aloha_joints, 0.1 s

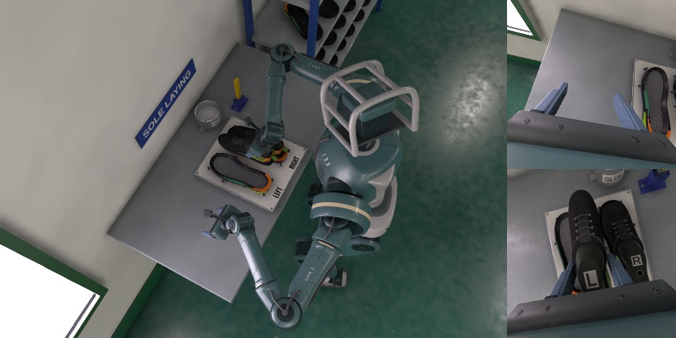R joints 89 23 -92 123 -115 99 113, 397 -58 165, 40 -11 -91, -26 -97 0, 53. L joints 73 75 -77 130 -122 62 46, 461 257 182, 60 -16 -79, -26 -97 0, 82. Torso joints 416. Base. Camera 110 713 1715, 15 -40 -90, -97 -24 -6
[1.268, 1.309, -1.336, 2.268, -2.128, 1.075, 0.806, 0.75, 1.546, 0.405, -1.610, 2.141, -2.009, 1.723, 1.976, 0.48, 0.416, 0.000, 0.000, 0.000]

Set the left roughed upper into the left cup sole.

[1.268, 1.311, -1.336, 2.269, -2.128, 1.075, 0.806, 0.75, 1.523, 0.309, -1.629, 2.054, -2.043, 1.724, 2.003, 0.40, 0.416, 0.000, 0.000, 0.000]
